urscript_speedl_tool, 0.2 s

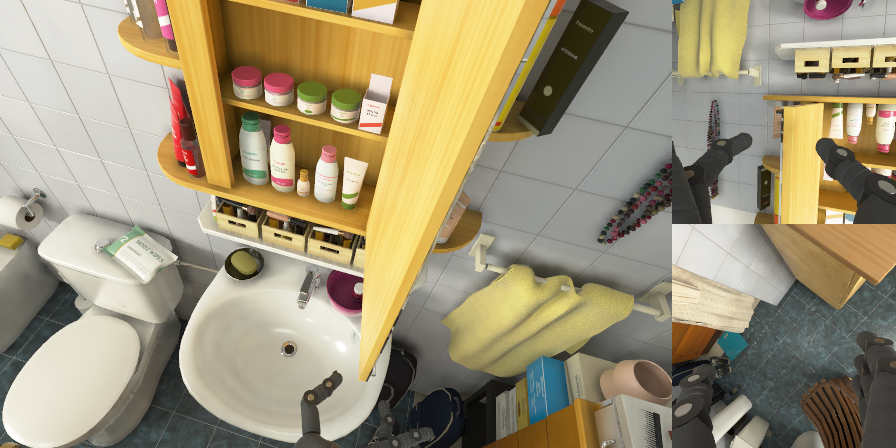R -426 722 -567, 38 91 -13, -84 28 -46, 126, tips 0 -75 145, 23 74 147, 0 74 147, -23 74 147. L 86 567 155, 45 26 86, -88 -4 47, 59, tips 0 39 145, 23 -103 129, 0 -38 147, -23 -100 131. Camera 999, 7 76 64, 100 -9 0

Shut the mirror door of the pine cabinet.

speedl(in_tool([0.000, 0.000, 0.000, 0.00, 0.00, 0.00]), a=5) # right
rq_move(0) # right
set_thumb([0.000, 0.000, 0.000]) # right
set_index([0.000, 0.000, 0.000]) # right
set_middle([0.000, 0.000, 0.000]) # right
set_ring([0.000, 0.000, 0.000]) # right
speedl(in_tool([-0.271, 0.003, -0.069, -0.26, -0.22, -0.03]), a=5) # left
rq_move(133) # left
set_thumb([0.000, 0.000, 0.000]) # left
set_index([0.000, 0.000, 0.000]) # left
set_middle([0.000, 0.000, 0.000]) # left
set_ring([0.000, 0.000, 0.000]) # left
